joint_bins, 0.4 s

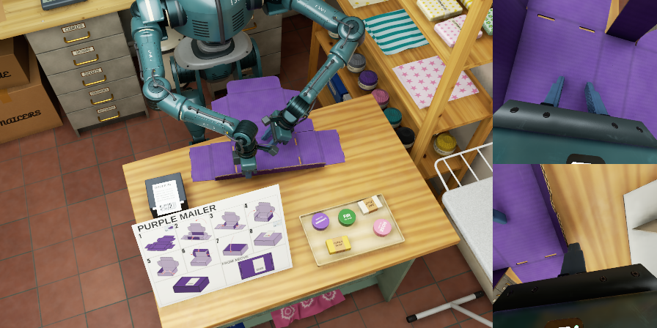R joints 82 9 -91 60 80 -82 -29, 575 -41 950, 8 -1 -100, 98 -17 8, 0. L joints 85 37 -111 96 109 -45 -52, 440 64 898, -7 -50 -86, -99 14 0, 40. Torso joints 453. Base. Camera 1464 -265 2442, -52 13 -84, 29 96 -3

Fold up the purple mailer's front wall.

125 138 127 159 123 127 149 1 128 128 128 128 128 128 128 93 128 128 128 128
